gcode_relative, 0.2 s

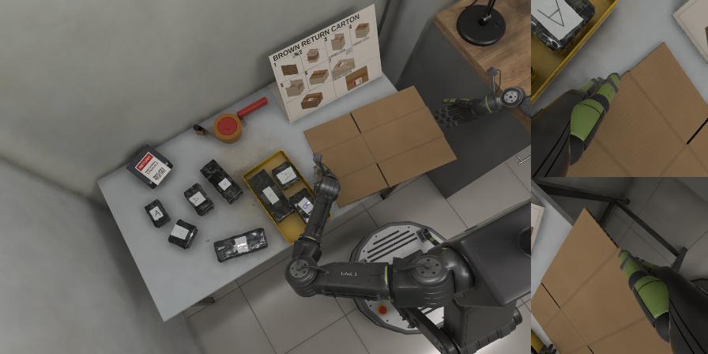R 469 -240 105, 11 98 -15, 37 -18 -91, 27, tips 55 104 74, 26 141 101, 4 150 106, -18 145 97, -39 121 88. L 483 169 85, 20 -85 -48, -41 -52 75, 30, tips 55 -104 74, 26 -144 97, 5 -154 102, -16 -146 96, -39 -121 88. Base. Camera 153 531 1482, 28 -7 -96, -44 -89 -6

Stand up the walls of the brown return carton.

T1 G91 G1 X1.0 Y13.7 Z1.5 A0.4 B0.0 C0.5 S26.8
T2 G91 G1 X-0.4 Y-11.7 Z0.7 A-1.0 B0.3 C-0.4 S29.8
T2 M100 (ring) -0.2 0.3 1.0
